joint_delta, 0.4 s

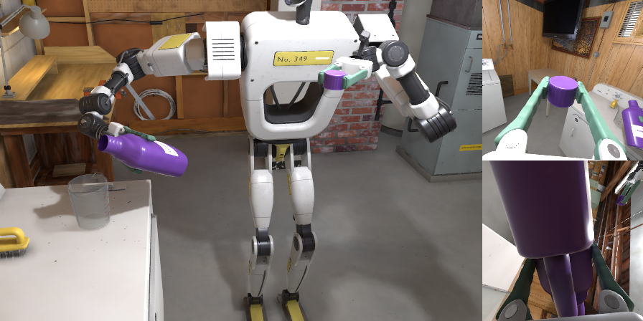R joints -51 50 57 103 -31 60 102, 315 -565 214, 71 69 -12, -28 43 86, 98. L joints 80 15 -35 139 -70 -60 -70, 509 -37 501, 73 -69 0, -69 -73 -1, 53. Torso joints 529. Camera 1567 -473 837, -87 16 -46, 17 99 2

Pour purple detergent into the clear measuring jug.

R489512500432473559530490 L498502502502502501498491
